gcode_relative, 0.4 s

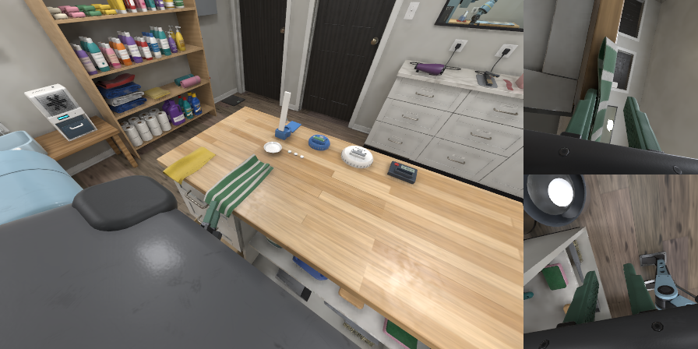R 240 -459 799, 0 -1 -100, -100 0 0, 31. L 349 370 850, 89 38 24, -26 0 97, 33. Base. Head 35 46. Camera 152 46 1367, 57 40 -72, 57 -82 0

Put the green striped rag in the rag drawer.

T2 G91 G1 X1.1 Y2.1 Z9.1 A0.1 B6.3 C0.0 S23.5
